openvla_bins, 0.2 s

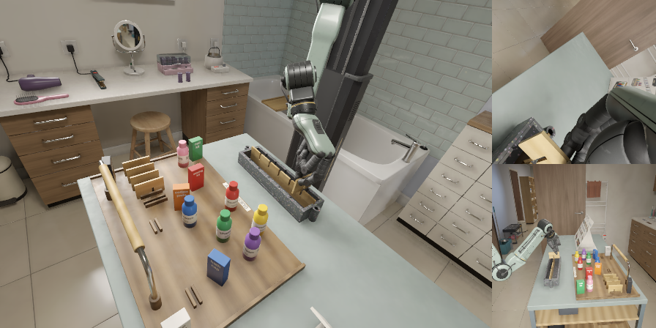R 152 36 663, -32 85 42, 61 52 -59, 0, tips 20 47 149, 31 66 150, 9 66 150, -14 51 68. Base. Camera 527, 12 -79 -61

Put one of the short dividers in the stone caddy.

127 133 132 124 124 131 0 128 128 128 128 128 128 128 128 128 128 128 128 128 128 128
